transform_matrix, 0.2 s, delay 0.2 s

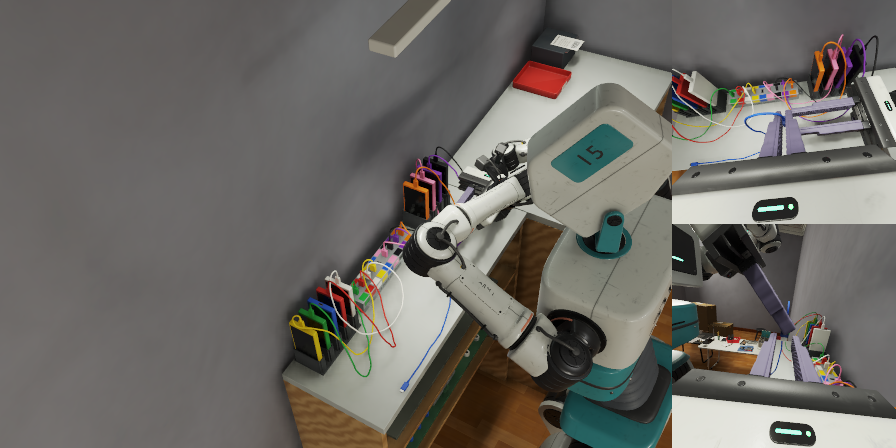R 428 -104 186, 0 100 0, 100 0 0, 28. L 430 -78 212, 64 0 -77, 0 -100 0, 7. Base. Camera -141 1035 1544, 44 -53 -72, -83 -55 -11
right matrix: 0.003 1.000 0.003 0.428 0.003 -0.003 1.000 -0.104 1.000 -0.003 -0.003 0.186; gripper: 0.028
left matrix: 0.768 -0.002 0.641 0.430 -0.003 -1.000 0.000 -0.078 0.641 -0.002 -0.768 0.212; gripper: 0.007
base: 0.000 0.000 0.000

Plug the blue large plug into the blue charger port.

right matrix: 0.078 0.990 0.116 0.426 0.272 -0.133 0.953 -0.171 0.959 -0.043 -0.280 0.199
left matrix: 0.768 -0.001 0.641 0.449 -0.003 -1.000 0.001 -0.028 0.641 -0.003 -0.768 0.199; gripper: 0.000
